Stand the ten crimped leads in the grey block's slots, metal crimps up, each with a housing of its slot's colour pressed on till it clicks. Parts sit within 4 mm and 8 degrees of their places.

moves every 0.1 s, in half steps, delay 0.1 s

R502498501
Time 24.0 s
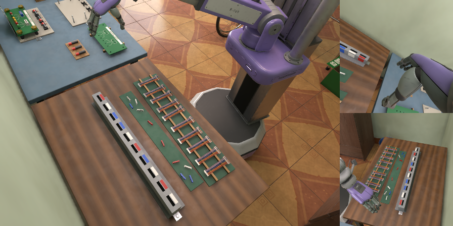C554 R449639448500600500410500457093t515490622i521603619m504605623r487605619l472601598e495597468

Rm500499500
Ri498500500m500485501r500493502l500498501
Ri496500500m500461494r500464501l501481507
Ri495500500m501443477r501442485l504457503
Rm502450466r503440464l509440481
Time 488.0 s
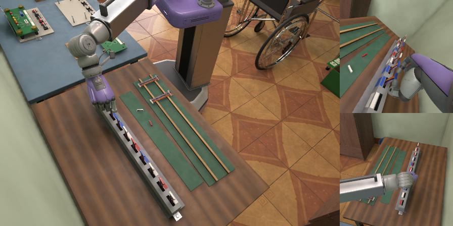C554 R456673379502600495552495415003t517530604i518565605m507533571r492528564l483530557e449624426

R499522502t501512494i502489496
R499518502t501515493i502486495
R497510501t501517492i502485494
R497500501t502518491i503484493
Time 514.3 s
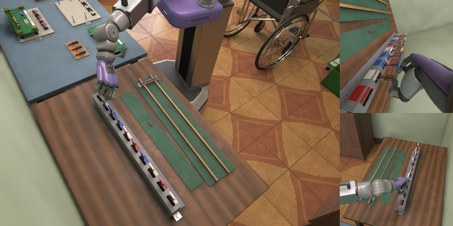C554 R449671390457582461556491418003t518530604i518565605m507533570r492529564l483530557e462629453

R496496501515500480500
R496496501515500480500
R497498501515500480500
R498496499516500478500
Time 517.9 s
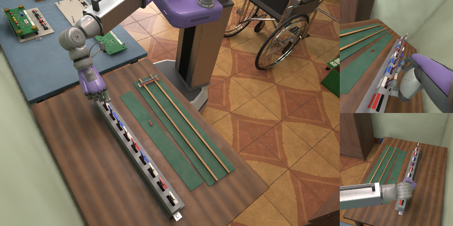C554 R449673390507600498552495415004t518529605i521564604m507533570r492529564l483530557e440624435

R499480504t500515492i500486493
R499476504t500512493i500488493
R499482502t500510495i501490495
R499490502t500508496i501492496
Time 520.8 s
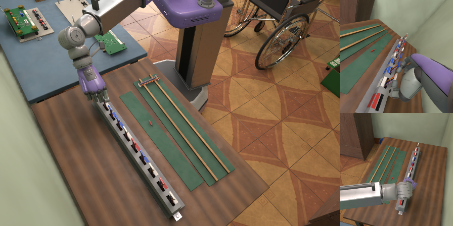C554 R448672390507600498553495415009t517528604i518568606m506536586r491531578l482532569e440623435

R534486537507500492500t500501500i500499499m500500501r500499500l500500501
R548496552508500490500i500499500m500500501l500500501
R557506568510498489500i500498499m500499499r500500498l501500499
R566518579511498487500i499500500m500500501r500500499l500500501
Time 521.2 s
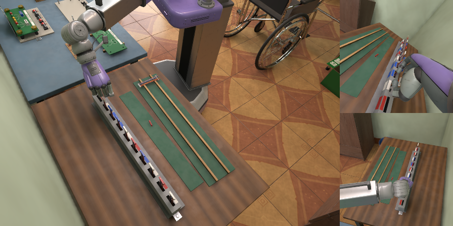C554 R454669396511599502552496415006t517530604i518566605m506536586r491531578l482532570e443621439

R569526584511498485500t500501500i499500500m500501501
R571534589511498485500m500501501
R570536587511498487500
R567540584510498489500
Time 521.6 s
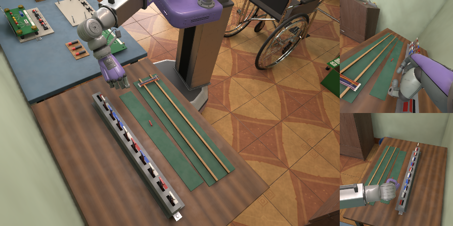C554 R467674411520598509553497415006t517530604i518565605m506536587r491531578l481532570e452626451

R561542577510498489500
R552542570511498487500
R545540559511498487500
R535538547510498489500
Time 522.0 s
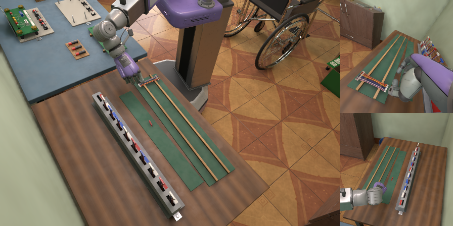C554 R480682427527595515554498416005t517530604i518566605m506536587r491531578l481532570e460634463

R526534536509498491500
R517532525509498491500
R508524513507498492500
R503512505
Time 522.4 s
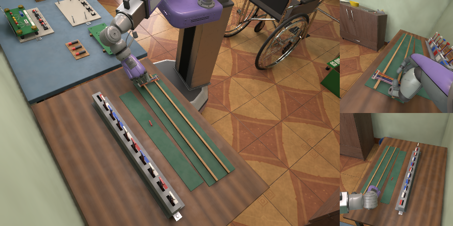C554 R486689434534592522555500416005t517530604i518566605m506536587r491531578l481532570e463641467

hold
hold
hold
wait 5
R499512502
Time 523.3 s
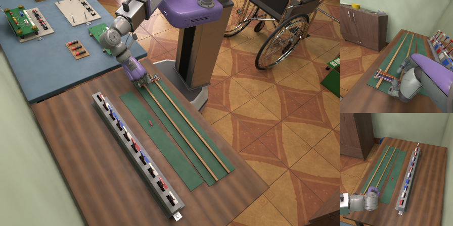C554 R486691435535591523555500416005t517530604i518566605m506536587r491531578l481532570e462643467

R499524502
R499528502
R499520502
R499512502
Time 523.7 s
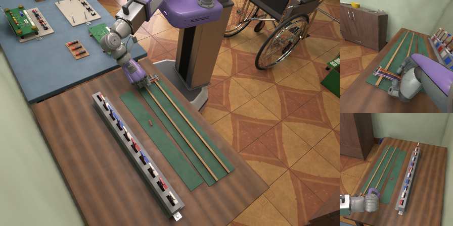C554 R486695435535591523555500416005t517530604i518566605m506536587r491531578l481532570e462646466

R501506503
hold
hold
Rt500501500i500498500
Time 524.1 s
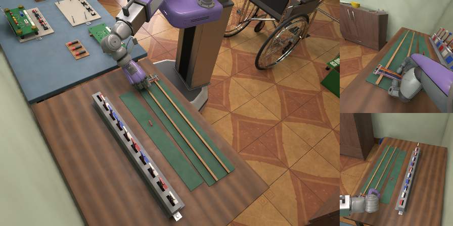C554 R486697435535591523555500416005t517530604i518566605m506536587r491531578l481532570e462647466

Rt500505500i501495499
hold
Ri501495499
Rt500499499i500499500m500500499r500500499l501500500
Rm500499497r500500497l501500498
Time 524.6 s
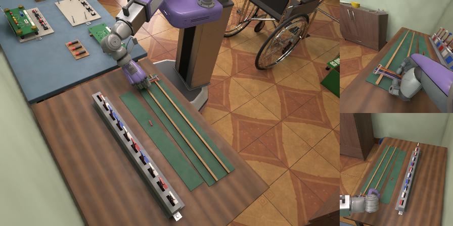C554 R486697435535591523555500416000t517533605i519561604m506536587r491531578l481532570e462647466

Rt500501499i500499500m500499496r500499497l501500497
Ri500499499m500499497r500499496
Rm500499498l501500498
hold
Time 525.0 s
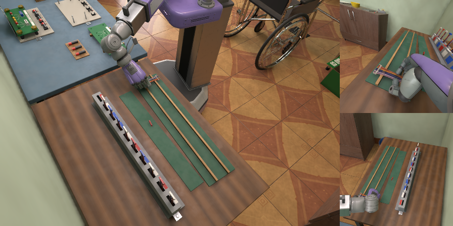C554 R486697435535591523555500416000t517533604i519561604m506535583r492530575l482532567e462647466

Ri500498500m500499499r500500498
hold
R499494502
R497484501
R498466499496500505500
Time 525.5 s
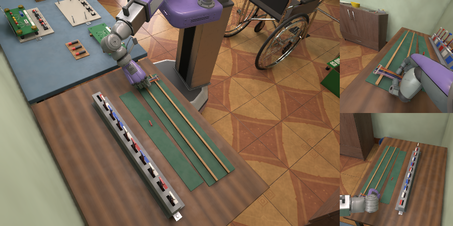C554 R486696435535591523555500416000t517533604i518561604m506534582r492530573l482531566e462647466

R496450499490498516500
R493440496483498526500
R486438491478498533500
R481440487476496534500
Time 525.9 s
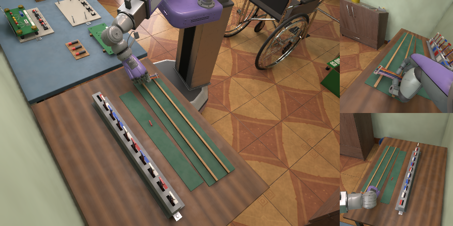C554 R485689434527595518556500417000t517533604i518561605m506534582r492530573l482531566e465638468

R476444484476496534500
R472450478476496534500
R468454477478498535500
R463458473478498535500
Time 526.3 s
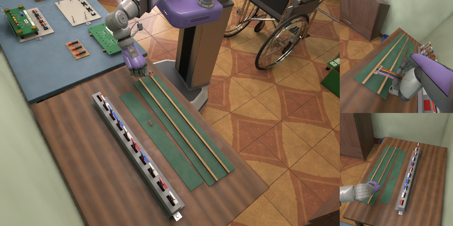C554 R480678430504600503557500418000t517533604i518561605m506534582r492530573l482531566e470627472

R459464472476496534500
R456468468476496534500
R456472468476496534500
R454476468474498533500
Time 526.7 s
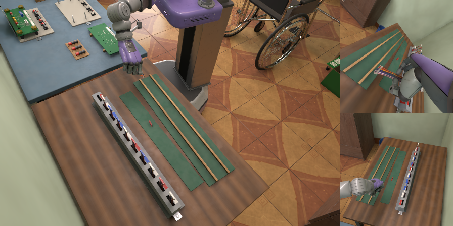C554 R471671424482598488559501419000t517533604i518561605m506534582r492530573l482531566e472621473

R450480466474496533500
R449484464474498533500
R449488464474498533500
R451492465474498533500
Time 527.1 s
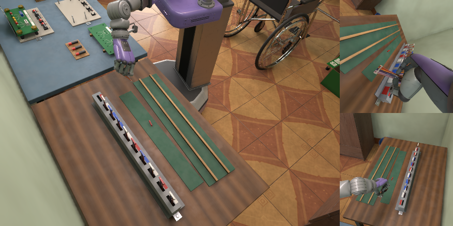C554 R461667416462588472560501420000t517533604i518561605m506534582r492530573l482531566e472621473

R450498466474496533500
R450502466474496533500
R452506467474498533500
R454510468475498532500
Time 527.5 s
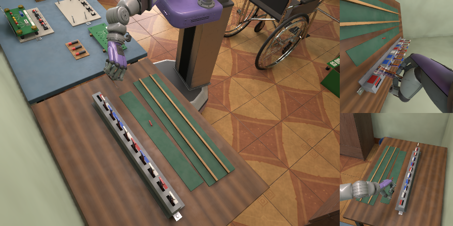C554 R451666408445572458562501421000t517533604i518561605m506534582r492530573l482531566e470626472

R459512472475498532500
R463514477476498528500
R472512484480498523500
R482510490487498515500
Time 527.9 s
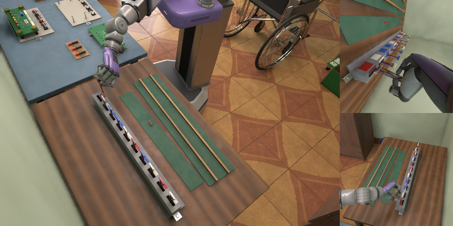C554 R442667402433551447563501422000t517533604i518561605m506534582r492530573l482531566e468635471

R492504497
hold
hold
hold
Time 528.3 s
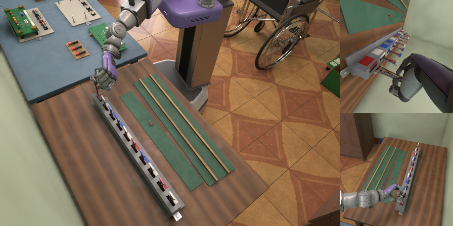C554 R440668400430544443563501423000t517533604i518561605m506534582r492530573l482531566e467639471

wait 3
R500502500506498500500
R499508502513498500500
R499512502
R499512502
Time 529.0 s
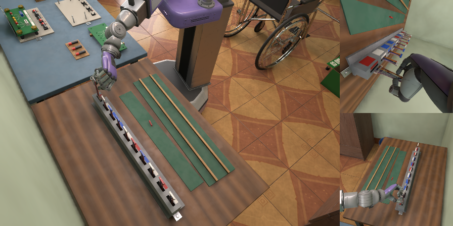C554 R440669400431546444564504423000t517533604i518561605m506534582r492530573l482531566e467638470

R499510502
R499508502
hold
hold
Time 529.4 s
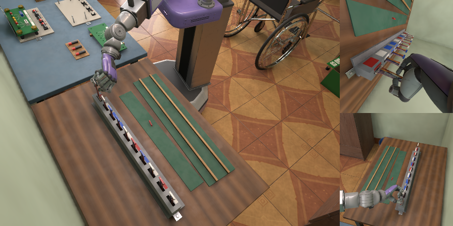C554 R440671400431547445564505423000t517533604i518561605m506534582r492530573l482531566e467639470

hold
R501510503
R501520503
R501532503
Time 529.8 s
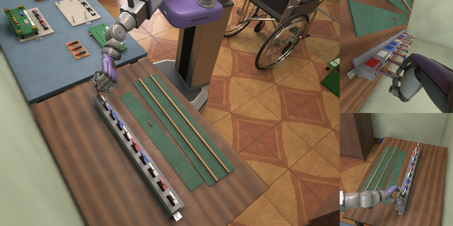C554 R440673400431547445564505423000t517533604i518561605m506534582r492530573l482531566e467640470

R501534503499500502500
R501534503
R501528504499500502500
R501518504499500502500
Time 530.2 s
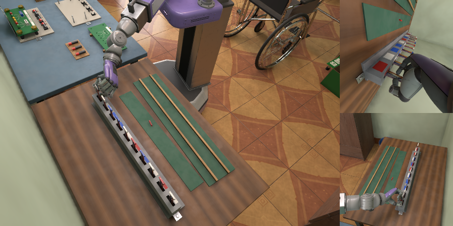C554 R440679400430546445564505423000t517533604i518561605m506534582r492530573l482531566e467646470

R501510503
R499504502i500499500
R499500502t500499500i500501500r500500501
Rr500500501
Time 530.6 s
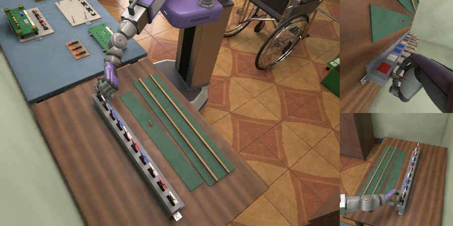C554 R440682400430545445564506423000t517533604i518561605m506534582r492530573l482531566e467648470

Rt500498500i500501500r500500499
Rt500496500i499504500m500501502r500500501l500500502
Rt500494501i499507501m500501503r500501502l500501502
Rt500496500m500501503r499501503l500501502
